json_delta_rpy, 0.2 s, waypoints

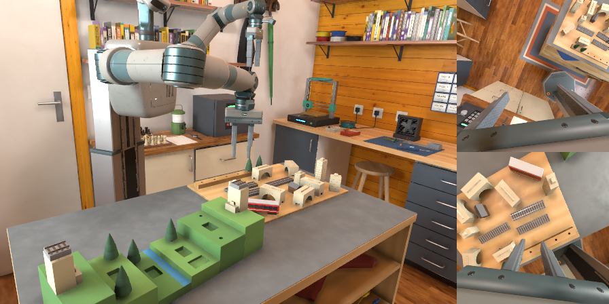R 505 -96 129, -1 0 -100, -93 -37 1, 41. L 388 401 435, 0 0 -100, 0 -100 0, 128. Base. Camera 835 -1153 470, -32 90 -29, 94 35 4

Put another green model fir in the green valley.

{"right": {"position": {"x": 1.7, "y": 65.1, "z": -3.4}, "rotation": {"roll": 0.3, "pitch": -0.4, "yaw": 6.8}}, "left": {"position": {"x": 0.0, "y": 0.3, "z": 0.0}, "rotation": {"roll": -0.1, "pitch": 0.0, "yaw": 0.0}}}
